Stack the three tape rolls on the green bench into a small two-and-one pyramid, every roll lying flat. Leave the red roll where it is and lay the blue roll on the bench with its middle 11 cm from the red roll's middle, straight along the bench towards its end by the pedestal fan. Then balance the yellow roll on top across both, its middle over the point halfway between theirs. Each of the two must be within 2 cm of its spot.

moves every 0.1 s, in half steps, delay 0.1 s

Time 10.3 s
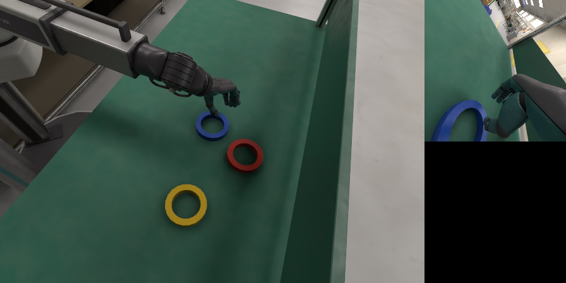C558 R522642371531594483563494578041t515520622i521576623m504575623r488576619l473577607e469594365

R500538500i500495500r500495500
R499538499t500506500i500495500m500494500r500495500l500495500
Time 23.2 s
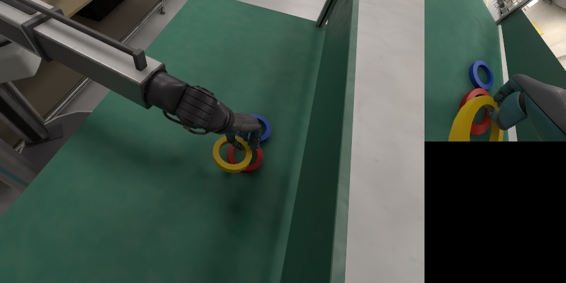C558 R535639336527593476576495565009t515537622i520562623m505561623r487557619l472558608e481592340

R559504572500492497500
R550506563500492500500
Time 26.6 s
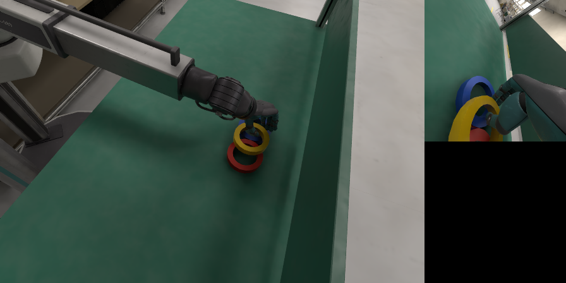C558 R551647356529593479570494571024t515528622i521568623m504567623r487567619l473568608e496599354

Rl499504500
Ri500499500
hold
R501496501t500498500i500502500m500502500r500502500l500501500
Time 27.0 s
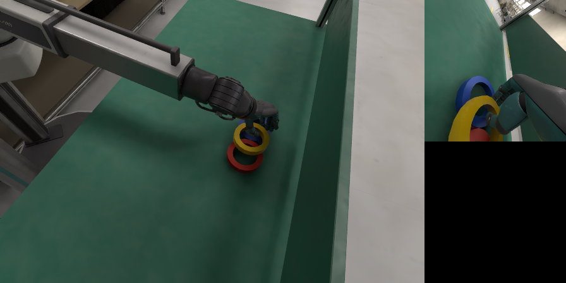C558 R551647356529593479570494571023t515529622i521566623m504567623r487567619l472571608e496599354

R501482501t500495500i500505500m500505500r500505500l500503500
R499466501t500491500i500508500m500508500r500508500l500506499
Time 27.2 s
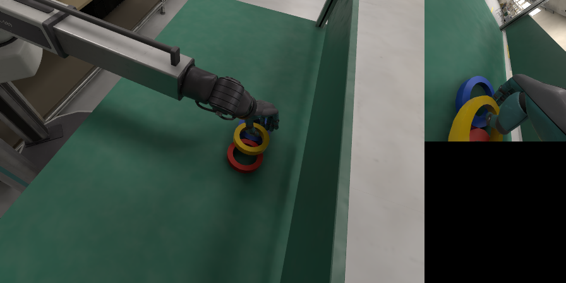C558 R551647356529593479570494571023t515528622i521567623m504567623r487567619l472571608e496599354

R494446503t500490500i500510500m500510500r500510500l500509499
R489430506t500489500i500511500m500511500r500511500l501509498
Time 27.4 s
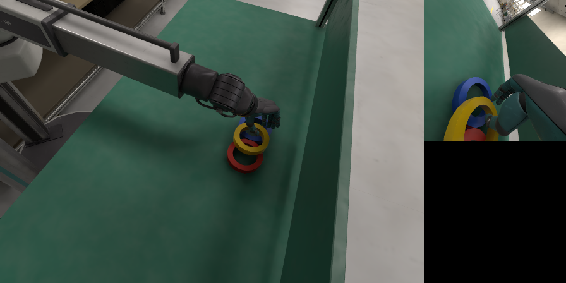C558 R551643356529593479570494571032t515524622i521571623m504571623r487572620l472574608e496596354

R469422512t500491500i500509500m500509500r500509500l500508498
R451424517
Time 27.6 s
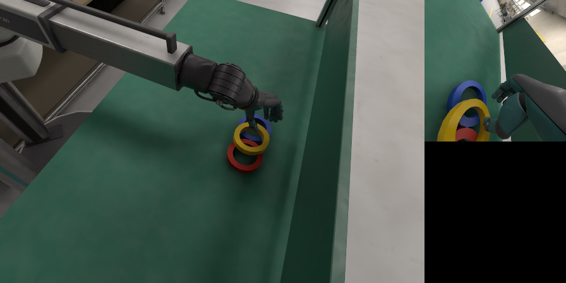C558 R550636356530593478570494571045t515518622i521578623m504578623r487578620l472580607e495589355

R443432520m500502500
R447444519
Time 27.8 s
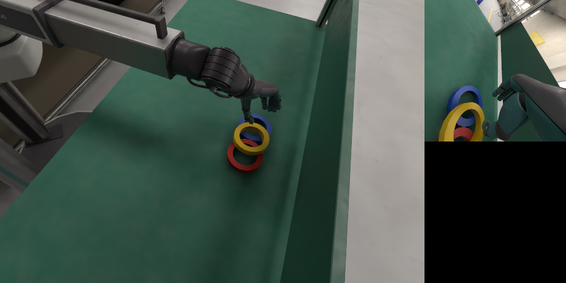C558 R545627358530593478570494571055t515513622i521582623m504583623r487583620l472584606e490582356

R458456516
R471472511
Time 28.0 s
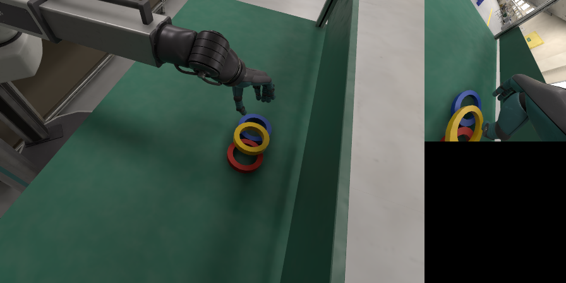C558 R539621360530593478570494571056t515512622i521583623m504583623r487584620l472585606e484577358

R486486506
hold
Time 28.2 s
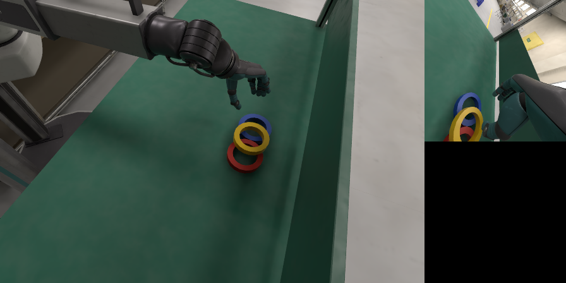C558 R535618361530593478570494571056t515512622i521583623m504583623r487584620l472585606e480574359

hold
hold
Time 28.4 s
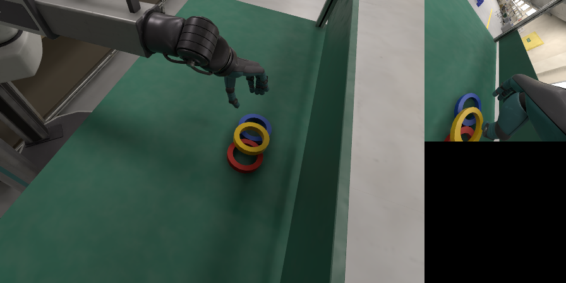C558 R535617361530593478570494571056t515512622i521583623m504583623r487584620l472585606e480573360

hold
hold
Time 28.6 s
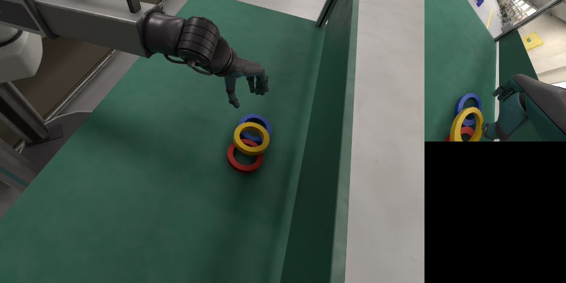C558 R535617361530593479570494571056t515512622i521583623m504583623r487584620l472585606e480573360

hold
hold
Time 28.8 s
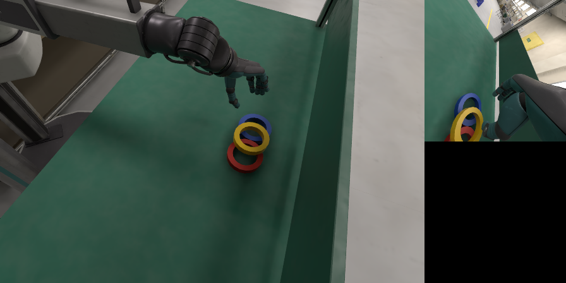C558 R535617361529593479570494571056t515512622i521583623m504583623r487584620l472585606e480573360

hold
hold
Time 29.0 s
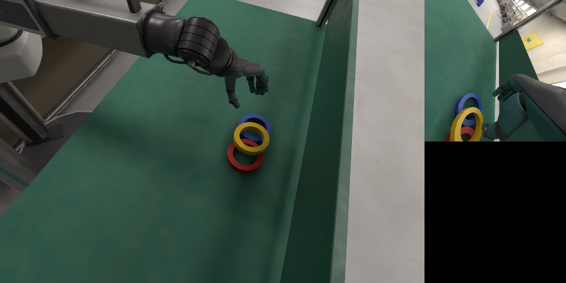C558 R535617361529593479570494571056t515512622i521583623m504583623r487584620l472585606e480573360

hold
hold
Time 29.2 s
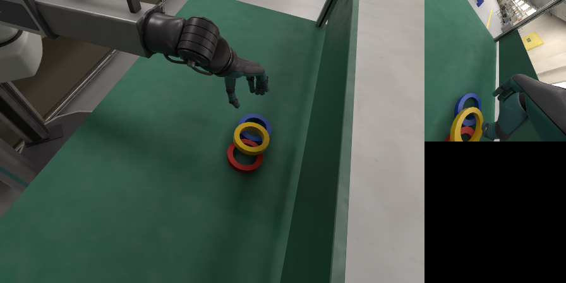C558 R535617361529593479570494571056t515512622i521583623m504583623r487584620l472585606e480573360

done
